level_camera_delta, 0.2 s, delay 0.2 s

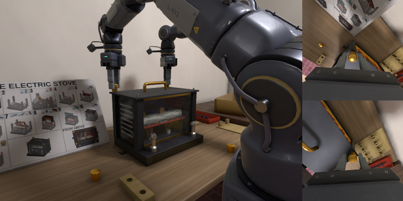R 77 64 865, 0 100 0, -16 0 99, 36. L -144 64 689, 0 100 0, 26 0 96, 36. Base. Camera 311, 0 18 98, 100 1 0

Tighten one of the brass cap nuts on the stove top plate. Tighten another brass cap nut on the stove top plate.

R500500500500393499500 L500500500500392500500 B500500500
